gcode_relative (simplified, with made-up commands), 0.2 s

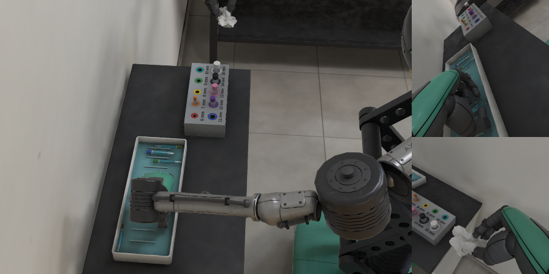R 499 -239 119, -7 36 -93, 97 23 1, 8, tips 11 29 125, 24 53 126, 5 51 128, -10 43 56, -22 42 51. L 549 277 9, 0 -1 -100, -12 99 -1, 9, tips 18 -30 106, 18 -64 108, 6 -44 74, -10 -40 66, -22 -40 59. Base. Camera 385 898 960, 9 -65 -75, -99 -13 0

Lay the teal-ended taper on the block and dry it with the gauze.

T1 G91 G1 X0.0 Y0.0 Z0.0 A0.0 B0.0 C0.0 S0.0
T2 G91 G1 X-0.2 Y-0.9 Z-4.7 A0.0 B0.0 C-1.6 S9.3
